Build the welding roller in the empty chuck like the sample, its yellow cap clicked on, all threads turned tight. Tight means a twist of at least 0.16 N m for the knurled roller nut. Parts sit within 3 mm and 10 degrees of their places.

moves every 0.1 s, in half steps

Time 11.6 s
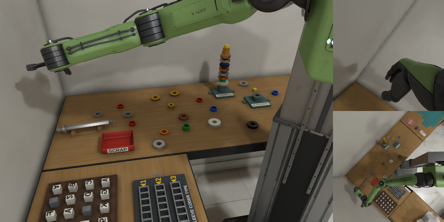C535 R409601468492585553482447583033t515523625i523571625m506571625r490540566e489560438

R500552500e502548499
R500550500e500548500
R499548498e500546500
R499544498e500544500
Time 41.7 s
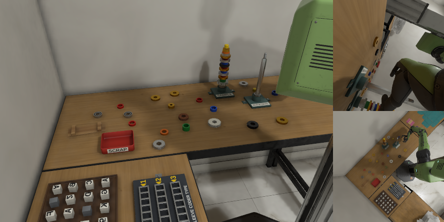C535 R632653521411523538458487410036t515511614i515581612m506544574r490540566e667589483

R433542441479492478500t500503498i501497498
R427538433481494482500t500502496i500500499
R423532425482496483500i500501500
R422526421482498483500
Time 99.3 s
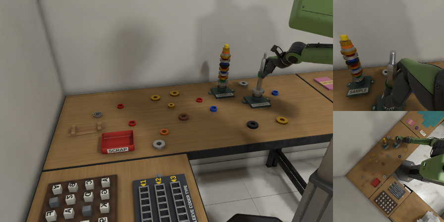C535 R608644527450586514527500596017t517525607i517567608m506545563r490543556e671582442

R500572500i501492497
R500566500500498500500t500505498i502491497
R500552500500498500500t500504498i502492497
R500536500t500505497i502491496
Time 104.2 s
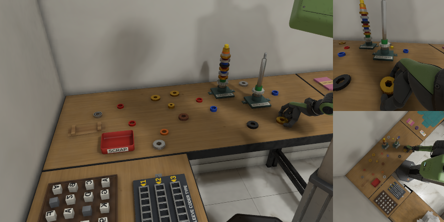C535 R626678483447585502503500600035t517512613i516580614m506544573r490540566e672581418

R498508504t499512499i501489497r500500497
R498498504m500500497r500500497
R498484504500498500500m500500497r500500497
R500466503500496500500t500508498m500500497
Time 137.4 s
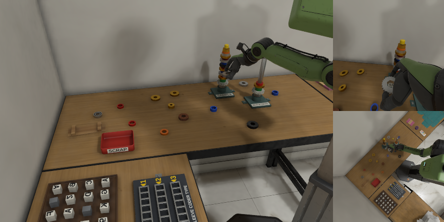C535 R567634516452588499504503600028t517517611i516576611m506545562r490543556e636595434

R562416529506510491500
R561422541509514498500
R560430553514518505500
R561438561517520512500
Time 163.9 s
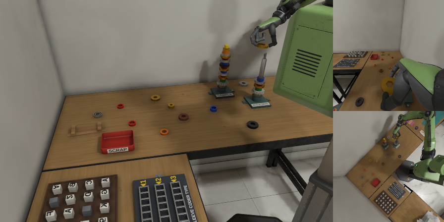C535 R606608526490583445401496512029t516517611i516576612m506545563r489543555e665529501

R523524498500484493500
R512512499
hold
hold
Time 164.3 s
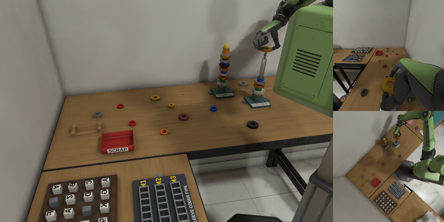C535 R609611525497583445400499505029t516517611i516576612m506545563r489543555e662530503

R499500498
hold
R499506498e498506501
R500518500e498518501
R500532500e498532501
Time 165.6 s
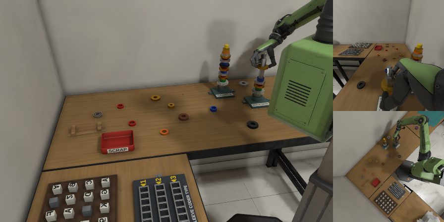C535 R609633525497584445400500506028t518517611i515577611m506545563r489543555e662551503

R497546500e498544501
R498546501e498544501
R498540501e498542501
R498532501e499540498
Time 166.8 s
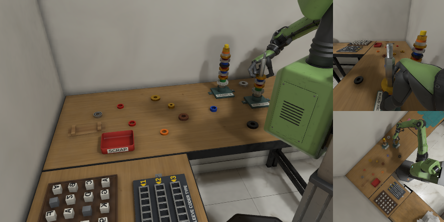C535 R609645525496583445400499505029t517516610i516577611m506545563r489543555e662564503

Rt500499503i500502504
Rt500498505i500502505
R500502500t499498504i500502504
Rt500499503i500501502
Rt500499501i500501501m500500501r500499501
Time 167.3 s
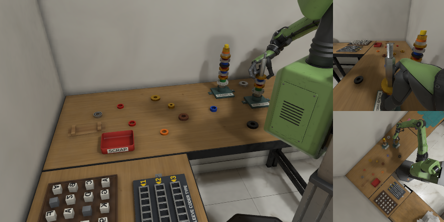C535 R609646525497583445400500505034t517513615i516579616m506545563r489543556e662564503

Rt500499501i500501501m500499503r500499503
R500496510502506499500t499497500i500503500m500499507r501498506
R499492526503514498500t498497500m500499507r501498506
R501486542505522496500i499503500m500500506r501498506
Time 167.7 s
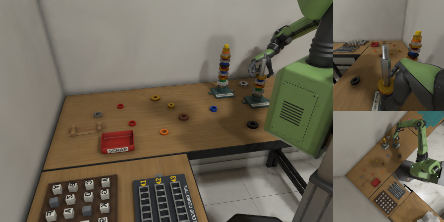C535 R609645528495584446401500510037t516511616i516582617m506544569r490541561e663564503

R501484552506528498500t499500497i500500496m500500505r500499505
R497478552509530506500t500504492i500497492
R491472547514530512500t500505492i500496492
R484468542517528520500t501505494i501496495
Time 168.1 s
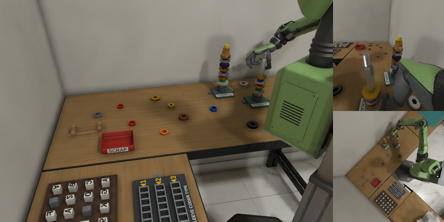C535 R608639540479587456406494533031t515515608i516579609m506544574r490540566e668565500

R479464538518526521500t501504497i501496498
R474462535520524523500t500502500i500498500
R473462533521524522500t500501500i500498500
R470462530518524521500
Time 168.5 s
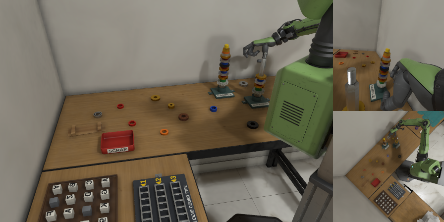C535 R602632548458587474416474547027t516518607i516576608m506544574r490540566e676568496

R471462527518524521500
R468462524520524523500
R468462521520524523500
R469462519518524524500
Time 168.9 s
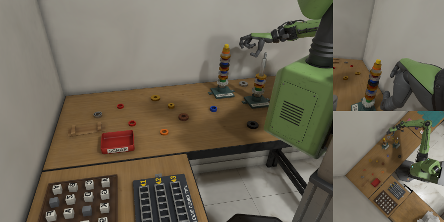C535 R595624554444582492428456555027t516518607i516575608m506544574r490540566e683574492

R471462515518524524500
R472458513518524524500
R474454512517524522500
R476450511515524524500
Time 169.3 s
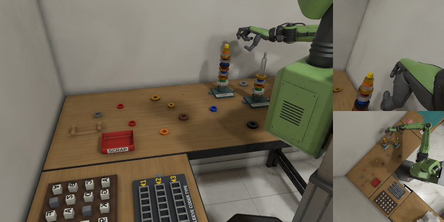C535 R589615558431571513447438559027t516518607i516575608m506544574r490540566e687584489

R478448507515524524500
R480446503515526524500
R480446500515526524500
R482450493515526524500
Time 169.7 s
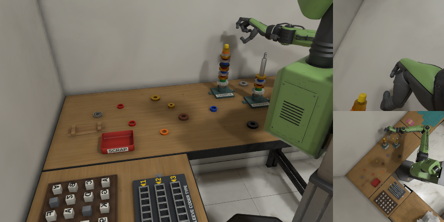C535 R584601559425554537473423558027t516518607i516575608m506544574r490540566e688596488

R482456486512528523500
R479464478508528524500
R474468472505528524500
R469480469502526523500
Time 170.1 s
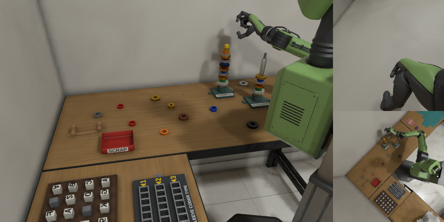C535 R579593555426539555499418557027t516518607i516575608m506544574r490540566e681619489

R465486471497524520500
R461496482490522517500
R455498497484520512500
R447506513479516506500
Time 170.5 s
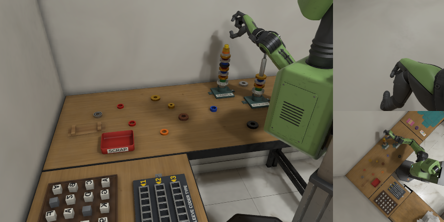C535 R571592553431536563517423562027t516518607i516575608m506544574r490540566e653646490

R446514528477510500500
R454518532480506497500
R466514525486502495500
R482508513493500498500
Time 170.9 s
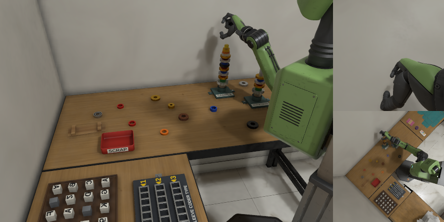C535 R562595558434545561518431570027t516518607i516575608m506544574r490540566e628652490

R494504505497500500500
hold
hold
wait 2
B500500504
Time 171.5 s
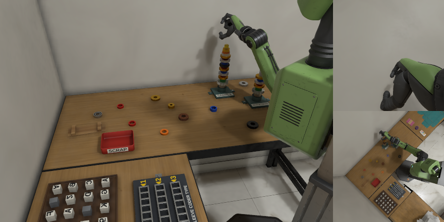C535 R562596559434545560518432571027t516518607i516575608m506544574r490540566e627652490

B500500514
B500500527
R497500500 B500500540
R496500498 B500500551
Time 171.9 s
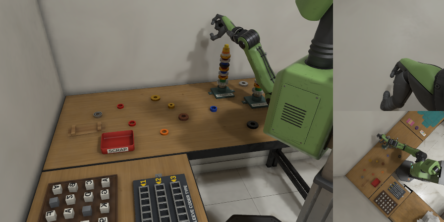C535 R547596554429545554512432572027t516518607i516575608m506544574r490540566e620652491

B500500560
R497498500 B500500567
B500500573
B500500577
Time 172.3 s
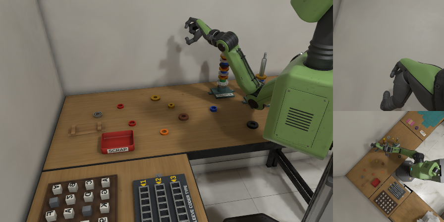C535 R519596542421545541499432573027t516518607i516575608m506544574r490540566e599652493

R499500498 B500500579
B500500578
B500500576
B500500573
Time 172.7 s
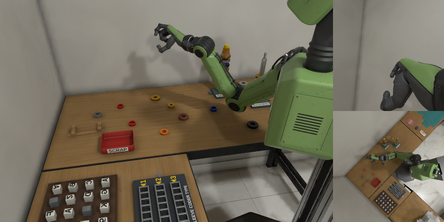C535 R483596515413545519480432570027t516518607i516575608m506544574r490540566e576652489

B500500567
B500500559
R502500499 B500500549
R503500500 B500500539
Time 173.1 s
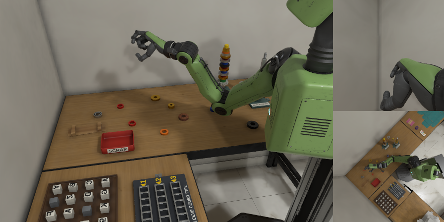C535 R464596493411545505469432566027t516518607i516575608m506544574r490540566e559652482

B500500528
R501500502 B500500516
R502500503
hold
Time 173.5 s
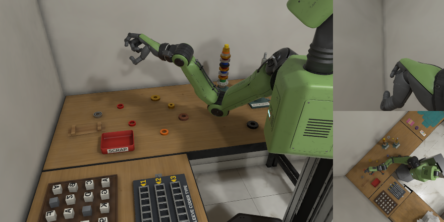C535 R460596488411545501466432565027t516518607i516575608m506544574r490540566e554652480

hold
hold
hold
R492530516494504492500
R484562532485508484500
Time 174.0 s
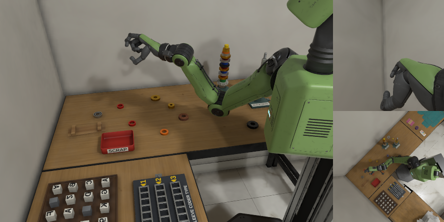C535 R460598489412547501466433566027t516518607i516575608m506544574r490540566e555652481

R479584546482512479500
R477592550480512477500
R479596551479514476500
R480596550478514474500
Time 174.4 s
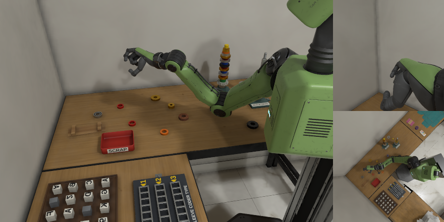C535 R456615498419559501463448576027t516518607i516575608m506544574r490540566e557653481

R482598549478516474500
R482598549479516476500
R482596549479516476500
R485598549479516476500
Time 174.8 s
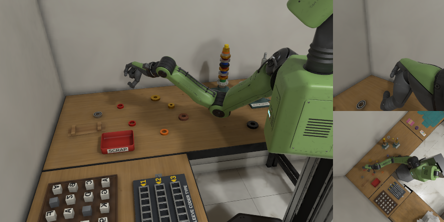C535 R453636508431573499464468588027t516518607i516575608m506544574r490540566e555652480

R489600548479516476500
R491598547479516476500
R491588542482516479500
R495576536484514482500
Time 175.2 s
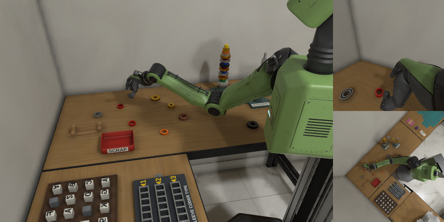C535 R450660519446584493472490595027t516518607i516575608m506544574r490540566e550650479

R499558528488510487500
R500540520492508489500
R500520510
hold
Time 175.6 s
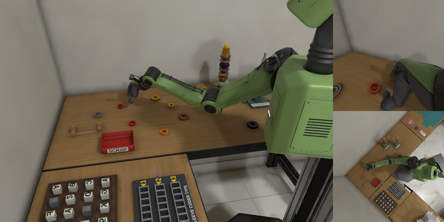C535 R450670523453587490477499597027t516518607i516575608m506544574r490540566e547647479

hold
R503498500
hold
hold
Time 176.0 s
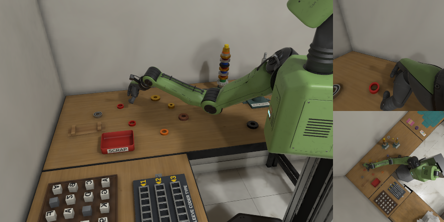C535 R450670523452587490477499597027t516518607i516575608m506544574r490540566e547647479

hold
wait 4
R477504492498496501500
R459508486498492501500
R452514483497490502500
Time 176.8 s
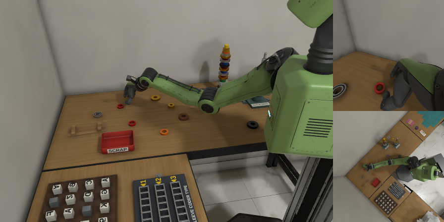C535 R444671521452587487473500596027t516518607i516575608m506544574r490540566e543645477

R460518487500492503500
R470522490500494503500
R480524493500496503500
R486524495498498501500
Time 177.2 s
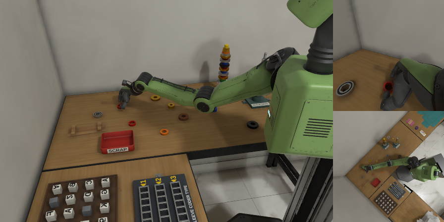C535 R439675519452586485470500595027t516518607i516575608m506544574r490540566e539643475

R492522496498498501500
R499518498
R502514499
R501508502
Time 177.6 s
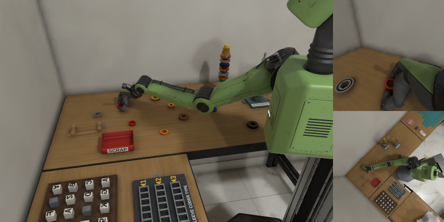C535 R438679519451586484469500595027t516518607i516575608m506543574r490540566e538642474

hold
R500502500500500500500
Rt500504500i500496500
Rt501512500i501488501
hold
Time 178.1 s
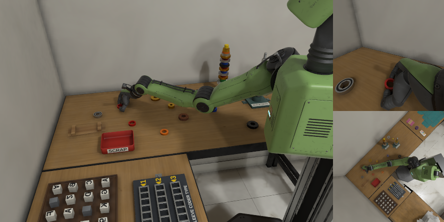C535 R438679519451586484469500595021t517522607i517571608m506544574r490540566e538642474

Ri501495500
Rt499496499i500498498
Rt499500498i501495497m500500498r500500498
Rt500504497i502491495m500500497r500500497
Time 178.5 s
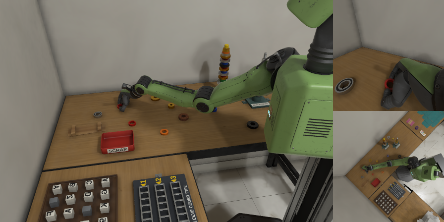C535 R438680519451586484469500595017t517523606i517566607m506544573r490540565e538642474

Rt500506498m500500497
Rt500509498i501490497m500500497r500500497
Ri501490497m500500497r500500497
Rm500500497
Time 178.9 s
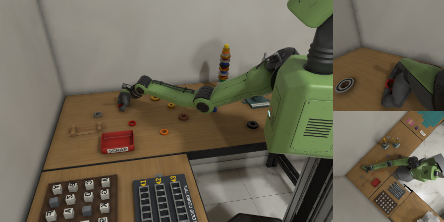C535 R438679519451586484469500595015t517525607i517566607m506544569r490540561e538642474

Rm500500497r500500497
Rm500500497
Rm500500497r500501497
R500498500
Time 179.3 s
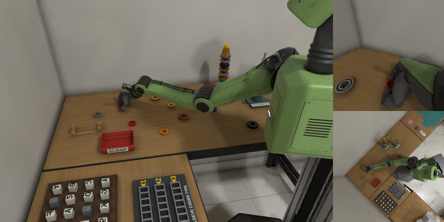C535 R438679519451586484469500595015t517525607i517566608m506544565r490541558e538642474

R500490500m500501498r500501498e500488500
R500478500e500476500
R500466500e500466500
R499460498m500501499r500502499e500462500
